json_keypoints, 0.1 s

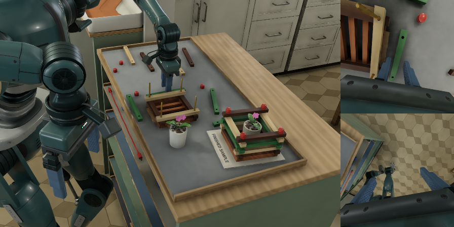R 367 -311 290, 0 0 -100, 0 -100 0, 110. L 321 354 48, 0 0 -100, -64 77 0, 31. Base. Camera 651 -709 781, -22 76 -61, 95 31 5
{"right": {"points": [366.7, -310.9, 410.3, 366.7, -245.9, 290.3, 366.7, -375.9, 290.2]}, "left": {"points": [320.7, 353.5, 167.9, 304.6, 373.5, 48.0, 336.9, 334.4, 47.8]}, "base": [0.0, 0.0, 0.000]}

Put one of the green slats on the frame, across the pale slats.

{"right": {"points": [366.6, -310.9, 410.3, 366.6, -245.9, 290.3, 366.6, -375.9, 290.3]}, "left": {"points": [320.5, 352.7, 164.1, 304.5, 372.7, 44.2, 336.9, 333.6, 44.1]}, "base": [-0.1, 0.0, 0.000]}
